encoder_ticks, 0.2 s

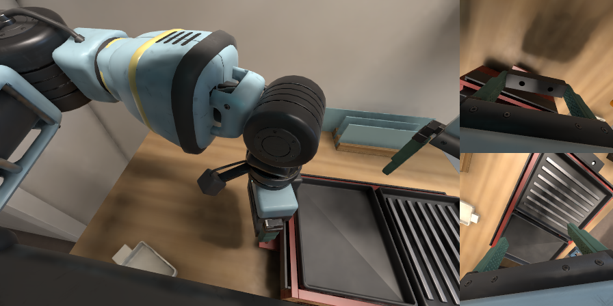R joints 138 60 -84 130 112 -101 -63, 367 -251 194, 1 -1 -100, -71 -71 0, 110. L joints 129 11 -91 116 99 -87 29, 353 -15 98, 1 1 -100, 96 26 1, 99. Torso joints 383. Base. Head 10 50. Camera 199 13 430, 63 11 -77, 17 -98 0
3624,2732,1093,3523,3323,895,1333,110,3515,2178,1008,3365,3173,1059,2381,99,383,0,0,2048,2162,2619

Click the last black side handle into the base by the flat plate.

3624,2732,1093,3523,3324,895,1333,110,3519,2141,1011,3358,3175,1063,2314,89,382,0,0,2048,2162,2619
